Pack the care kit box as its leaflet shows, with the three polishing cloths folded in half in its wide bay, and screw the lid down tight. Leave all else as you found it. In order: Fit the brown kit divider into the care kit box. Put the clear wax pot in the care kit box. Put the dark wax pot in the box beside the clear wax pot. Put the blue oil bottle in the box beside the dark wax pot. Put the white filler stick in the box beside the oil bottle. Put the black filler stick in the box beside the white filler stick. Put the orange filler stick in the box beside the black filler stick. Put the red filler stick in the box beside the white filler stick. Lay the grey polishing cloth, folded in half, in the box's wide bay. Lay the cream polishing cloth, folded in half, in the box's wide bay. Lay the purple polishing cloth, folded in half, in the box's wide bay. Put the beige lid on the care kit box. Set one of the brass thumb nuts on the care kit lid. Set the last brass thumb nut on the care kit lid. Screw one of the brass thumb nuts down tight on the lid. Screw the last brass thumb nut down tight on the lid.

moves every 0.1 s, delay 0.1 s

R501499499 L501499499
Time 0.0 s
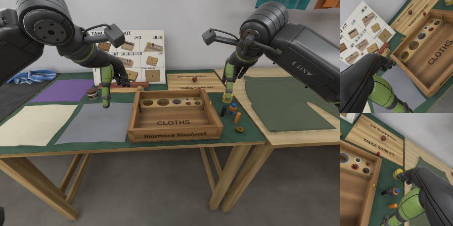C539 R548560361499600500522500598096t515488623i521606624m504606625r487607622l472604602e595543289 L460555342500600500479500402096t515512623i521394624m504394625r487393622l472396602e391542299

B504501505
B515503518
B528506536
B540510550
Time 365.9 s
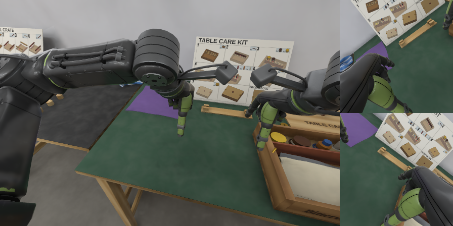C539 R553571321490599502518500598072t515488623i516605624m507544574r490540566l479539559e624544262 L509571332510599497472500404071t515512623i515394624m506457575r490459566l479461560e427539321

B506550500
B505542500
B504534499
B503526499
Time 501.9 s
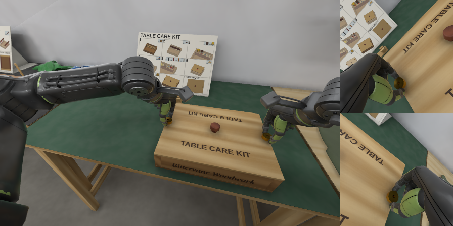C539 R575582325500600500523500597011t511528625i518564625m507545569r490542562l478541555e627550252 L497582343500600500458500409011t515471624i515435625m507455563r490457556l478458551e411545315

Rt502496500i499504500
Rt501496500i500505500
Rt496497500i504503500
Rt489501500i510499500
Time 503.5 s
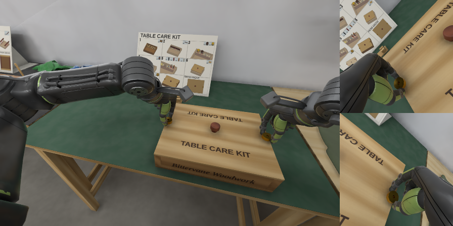C539 R575582325500600500523500597006t505532625i525561625m507545569r490542562l478541555e627550252 L497582343500600500458500409011t515471624i515435625m507455563r490457556l478458551e411545315

Rt511508497
Ri496491497
Rt505500500i497501500
Rt503498500i498503500
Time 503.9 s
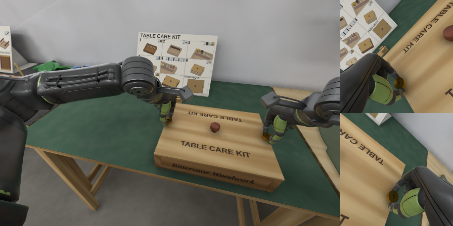C539 R575583325500600500523500597012t513527625i517563625m507545569r490542562l478541555e627550252 L497582343500600500458500409011t515471624i515435625m507455563r490457556l478458551e411545315

Rt501496500i499505500
Rt498497500i502504500
Rt492500500i508501500
Rt487504500i513497500
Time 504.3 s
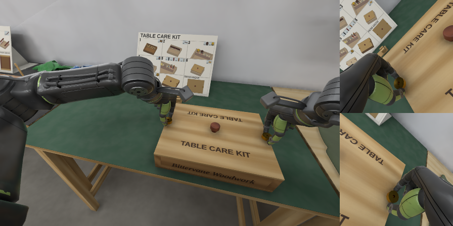C539 R575582325500600500523500597017t514524625i516568625m507545569r490542562l478541555e627550252 L497582343500600500458500409011t515471624i515435625m507455563r490457556l478458551e411545315

Rt486508500i514493500
Rt491508500i509492500
Rt499509499i501491499
Rt506511499i495490498
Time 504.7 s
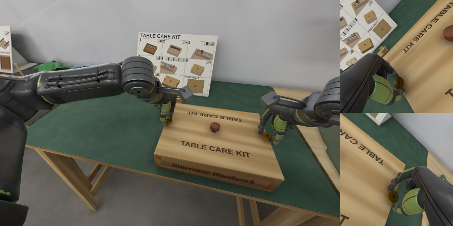C539 R575582325500600500523500597009t499529625i531562625m507545569r490542562l478541555e627550252 L497582343500600500458500409011t515471624i515435625m507455563r490457556l478458551e411545315

Rt508510499i493490497
Rt508505500i494493498
Rt508505500
Rt509504499i495494497
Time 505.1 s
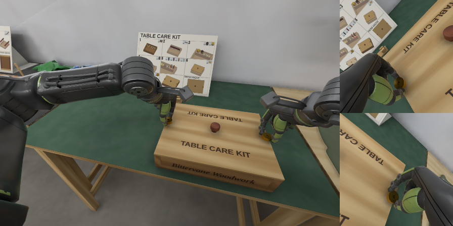C539 R574582325500600500523500597002t501535625i528559625m507545569r490542562l478541555e627550252 L497582343500600500458500409011t515471624i515435625m507455563r490457556l478458551e411545315

Rt510505499i494494497
Rt511505498i493494497
Rt511507498i493493497
Rt511508497i494492497
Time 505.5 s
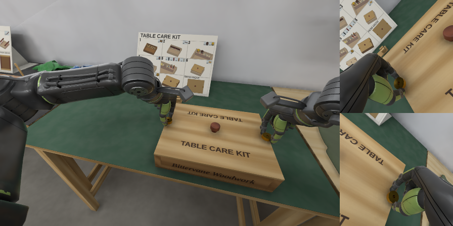C539 R575582325500600500523500597008t505530625i523562625m507545569r490542562l478541555e627550252 L497582343500600500458500409011t515471624i515435625m507455563r490457556l478458551e411545315

Rt510510497
Rt509511497i498491497
Rt504499500i498502500
Rt502496500i499505500
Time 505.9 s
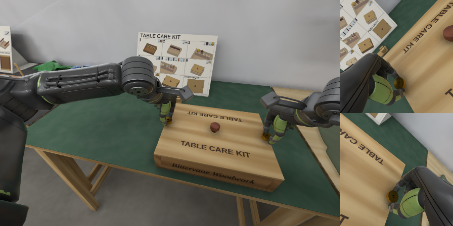C539 R575583325500600500523500597012t513527625i516563625m507545569r490542562l478541555e627550252 L497582343500600500458500409011t515471624i515435625m507455563r490457556l478458551e411545315

Rt500496500i500505500
Rt495498500i505503500
Rt489502500i511499500
Rt485507500i514494500
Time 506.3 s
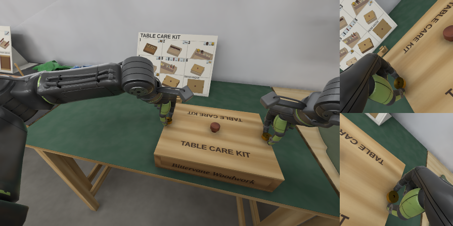C539 R575582325500600500523500597018t513523625i517568625m507545569r490542562l478541555e627550252 L497582343500600500458500409011t515471624i515435625m507455563r490457556l478458551e411546315

Rt488509500i511492500
Rt496509499i505492499 Lt500489497
Rt504510499i498491498
Rt508511499i494490498
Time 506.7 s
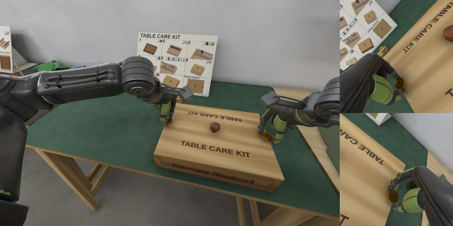C539 R575582325500600500523500597007t498531625i531561625m507545569r490542562l478541555e627550252 L497582343500600500458500409011t515471624i515435625m507455563r490457556l478458551e411545315

Rt509506500i494492498
hold
hold
Rt509505499i496493497
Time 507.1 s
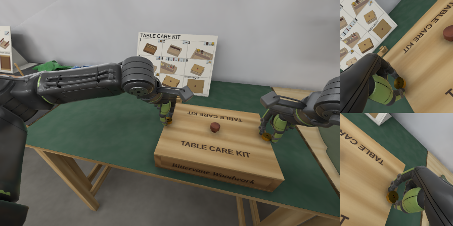C539 R575582325500600500523500597003t501534625i528559625m507545569r490542562l478541555e627550252 L497582343500600500458500409011t515471624i515435625m507455563r490457556l478458551e411546315

hold
Rt509506499i495493497
hold
Rt508506499i495493497
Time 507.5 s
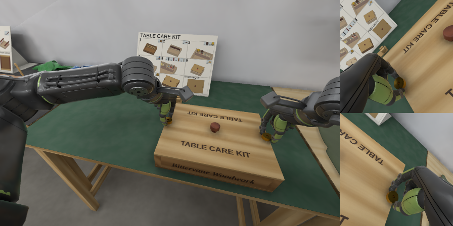C539 R575582325500600500523500597005t504532624i527561625m507545569r490542562l478541555e627550252 L497582343500600500458500409011t515471624i515435625m507455563r490457556l478458551e411545315

Rt508507499
Rt501499500i499500500
Rt499496500i502502500
Rt498496500i503503500
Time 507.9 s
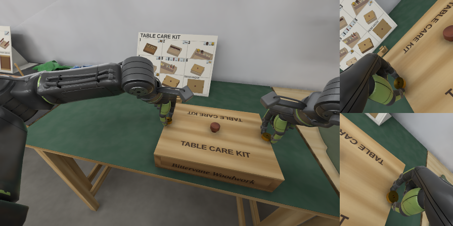C539 R575582325500600500523500597008t505531625i523563625m507545569r490542562l478541555e627550252 L497582343500600500458500409011t515471624i515435625m507455563r490457556l478458551e411545315

Rt497497500i503501499
Rt496500500i504499500
Rt495503500i505497500
Rt495504500i505496500
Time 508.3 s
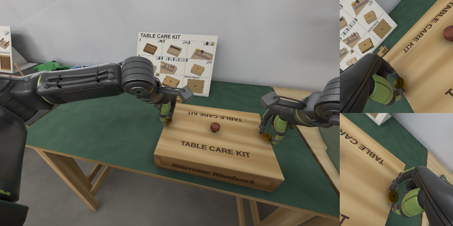C539 R575582325500600500523500597013t502527625i527565625m507545569r490542562l478541555e627550252 L497582343500600500458500409011t515471624i515435625m507455563r490457556l478458551e411545315

Rt499505500i502495499
Rt503508500i497493499
Rt508510499i494491498
Rt508510499i493490498
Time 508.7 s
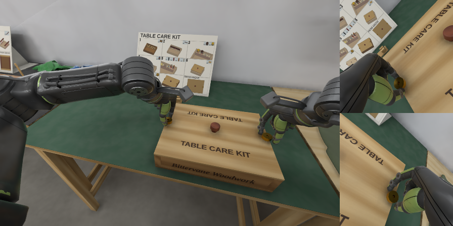C539 R575582325500600500523500597004t499533625i531559624m507545569r490542562l478541555e627550252 L497582343500600500458500409011t515471624i515435625m507455563r490457556l478458551e411545315

Rt508505500i495493498
hold
hold
hold
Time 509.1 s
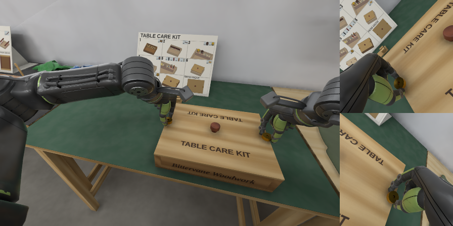C539 R575582325500600500523500597003t502534625i528559625m507545569r490542562l478541555e627550252 L497582343500600500458500409011t515471624i515435625m507455563r490457556l478458551e411545315

Rt507506499
hold
hold
Rt507506499
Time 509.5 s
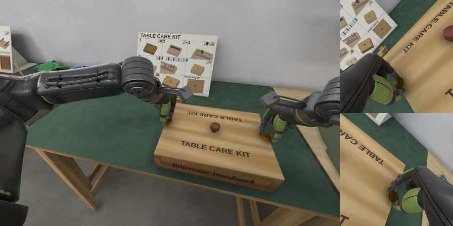C539 R575582325500600500523500597004t503534625i528559625m507545569r490542562l478541555e627550252 L497582343500600500458500409011t515471624i515435625m507455563r490457556l478458551e411545315

hold
Rt503505499i498494497
Rt498500500i501500499
Rt495497500i503503499
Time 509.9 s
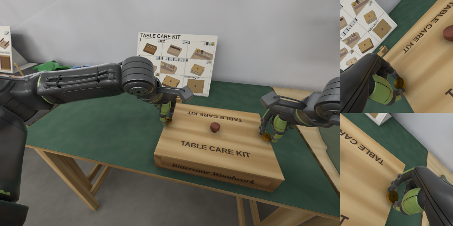C539 R575582325500600500523500597004t503533624i528560625m507545569r490542562l478541555e627550252 L497582343500600500458500409011t515471624i515435625m507455563r490457556l478458551e411545315

Rt498495500i501504500
Rt504493500i496506500
Rt511493500i490506500
Rt514494500i487505500
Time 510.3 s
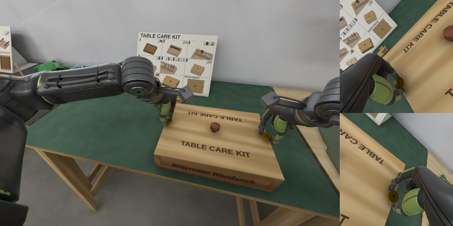C539 R575582325500600500523500597012t503528625i528565625m507545569r490542562l478541555e627550252 L497582343500600500458500409011t515471624i515435625m507455563r490457556l478458551e411545315

Rt499501500i501500500
Rt502500500i498501501m500499503r500499501l500499501
Rt504500500i497502501m500499505r500500502l501498503
Rl500499502
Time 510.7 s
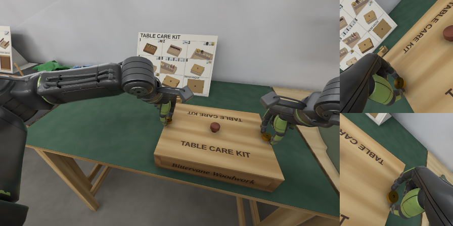C539 R575582325500600500523500597016t509526625i522568625m507544571r490542563l478540556e627550252 L497582343500600500458500409011t515471624i515435625m507455563r490457556l478458551e411545315

Rt504508500i495498500r500499503l501499503
Rt501507500i497495500
Rt500502500
Ri500494500
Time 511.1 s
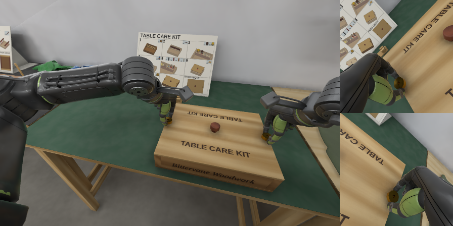C539 R574582325500600500523500597013t515527625i515567626m507544574r490541566l479539559e627550252 L497582343500600500458500409011t515471624i515435625m507455563r490457556l478458551e411546316

Ri501493500
Rt501506499i501496499
Rt501512498i501494498m500500498r500500499l500500499
Rt501516496i501490496m500500497r500500497l500500497
Rt501516495i501489496l501500497
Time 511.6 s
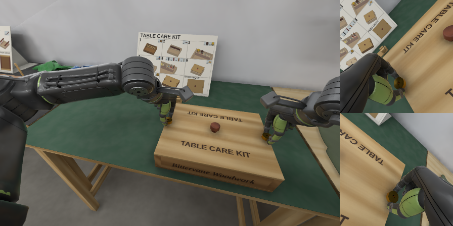C539 R575582325500600500523500597012t515527625i515564626m507544574r490541566l479539559e627550252 L497582343500600500458500409011t515471624i515435625m507455563r490457556l478458551e411546315

Rt501515496m500500497r500500497
Rm500500497r500500497l501501497
Ri502488497m500500497
Rm500500497r500500497
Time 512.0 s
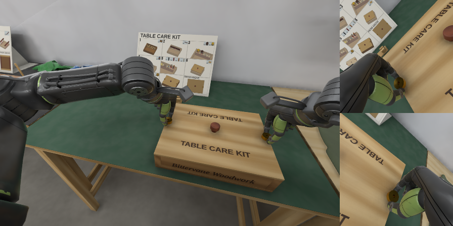C539 R575583325500600500523500597011t515528625i515564625m507544570r490541562l479539556e627550252 L497582343500600500458500409011t515471624i515435625m507455563r490457556l478458551e411546316

Rm500500497r500500497l500500498
hold
Rm500500497r500501497l500501498
hold
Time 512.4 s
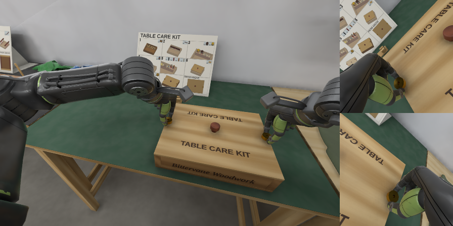C539 R575583325500600500523500597011t515528625i515564626m507544567r490540558l479540553e627550252 L497582343500600500458500409011t515471624i515435625m507455563r490457556l478458551e411546316

Rm500500497l500501499
hold
Rm499501498r499501499l500501499
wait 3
Rt501506498i501494498m500500501r500500501l500500501
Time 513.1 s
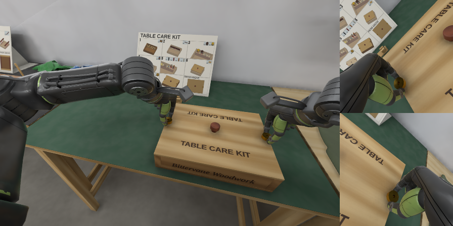C539 R575583325500600500523500597012t515528625i515564626m506545563r490542556l478542551e627550252 L497582343500600500458500409011t515471624i515435625m507455563r490457556l478458551e411546316

Rt500496500i500504500m500500502r500499502l500499502
Rt498495500i502505500m500499503r500499503
R499499499t493498500i507503500m500499503l501499502
Rt487502500i512498500m500500503r500500502l501500502
Rt485507500i514493500r500500502
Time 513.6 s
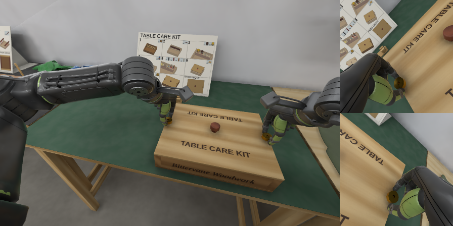C539 R575582325500600500523500597017t511524625i520568626m506544566r490541559l478540553e627550252 L497582343500600500458500409011t515471624i515435625m507455563r490457556l478458551e411546315

Rt490508500i510492500m500500502
Rt498510500i502491499l500500501
Rt507512500i495489498r500500501
Rt510513499i492487497m500500501
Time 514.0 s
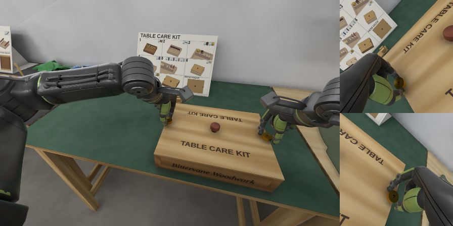C539 R575583325500600500523500597004t499533625i531559625m506544568r490541561l478541555e627550252 L497582343500600500458500409011t515471624i515435625m507455563r490457556l478458551e411546315

Rt511507500i493490497l501500501
Rt511506499r500500501
Rt511506499i494491496
Rt511507498i493491496
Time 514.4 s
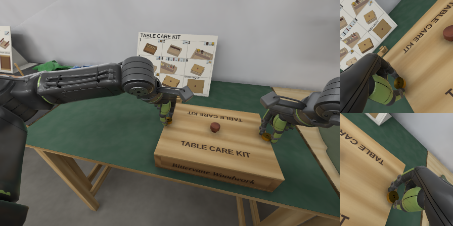C539 R575582325500600500523500597004t503533625i528559626m506544569r490541562l479541556e627550252 L497582343500600500458500409011t515471624i515435625m507455563r490457556l478458551e411545315

Rt512509497i493490495
Rt512510497i493490496
Rt512511497i494489496
Rt511513496m500500501
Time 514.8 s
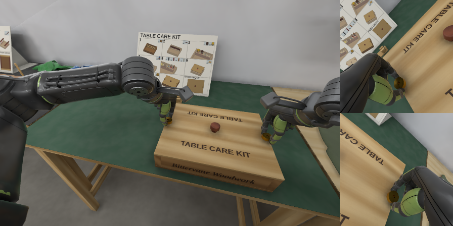C539 R575583325500600500523500597010t509529625i520563626m506544569r490541562l479541556e627550252 L497582343500600500458500409011t515471624i515435625m507455563r490457556l478458551e411545315

Rt510514496
Rt504500500i498501500
Rt503497500i499504500
Rt502496500i499505500
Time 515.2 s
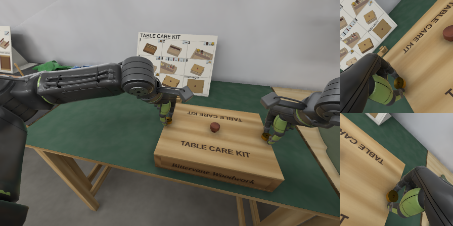C539 R575583325500600500523500597013t515526625i516564626m506544570r490541562l479541556e627550252 L497582343500600500458500409011t515471624i515435625m507455563r490457556l478458551e411545315

Rt497497499i503503499
Rt489501500i510500500
Rt483506500i514495500
Rt485508500i513493500
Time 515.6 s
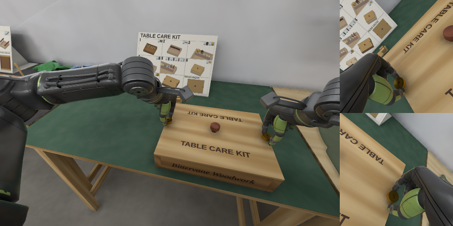C539 R575583325500600500523500597017t509524625i522567626m506544570r490541562l479541556e627550252 L497582343500600500458500409011t515471624i515435625m507455563r490457556l478458551e411546315

Rt494509499i506491499
Rt504511499i498489498
Rt510513499i493487497
Rt511508500
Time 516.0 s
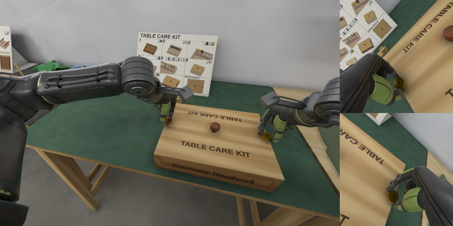C539 R575583325500600500523500597002t501534625i530559625m506544570r490541562l479541556e627550252 L497582343500600500458500409011t515471624i515435625m507455563r490457556l478458551e411546315

Ri494490497
Rt511507499i494490496
Rt511507498i493490496
Rt513508498i493490496
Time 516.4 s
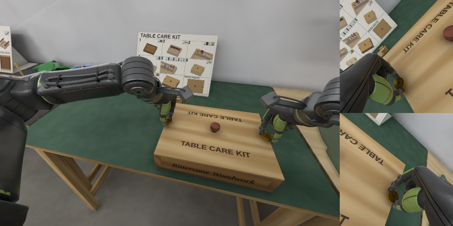C539 R575582325500600500523500597004t503533625i527560626m506544570r490541562l479541556e627550252 L497582343500600500458500409011t515471624i515435625m507455563r490457556l478458551e411545315

Rt513509497i493489495
Rt513510497i494489496
Ri494488495
Rt510513496i497487496
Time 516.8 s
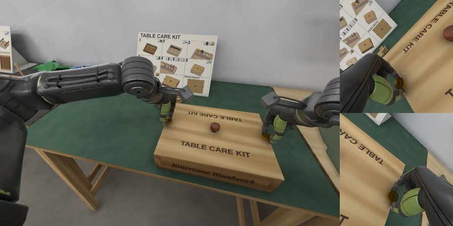C539 R575583325500600500523500597010t510529625i519563626m506544570r490541562l479541556e627550252 L497582343500600500458500409011t515471624i515435625m507455563r490457556l478458551e411545315

Rt505499500i497500500
Rt504497500i499503500
Rt503495500i499505500
Rt499497500i501503500
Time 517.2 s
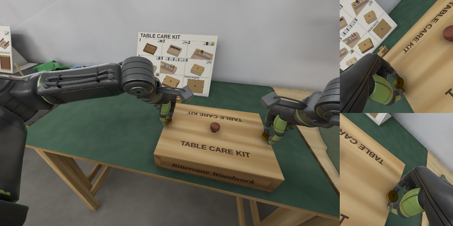C539 R575582325500600500523500597014t515526625i515566626m506544570r490541562l479541556e627550252 L497582343500600500458500409011t515471624i515435625m507455563r490457556l478458551e411546315

Rt492499500i508501500
Rt485504500i513497500
Rt484508500i515493500
Rt490509499i509492499
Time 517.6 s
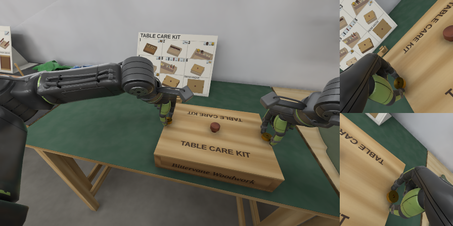C539 R575583325500600500523500597015t505525625i525566626m506544570r490541562l479541556e627550252 L497582343500600500458500409011t515471624i515435625m507455563r490457556l478458551e411546315

Rt500510499i501490498
Rt508512499i494488497
Rt510512499i492486496
Rt510507500i493489497
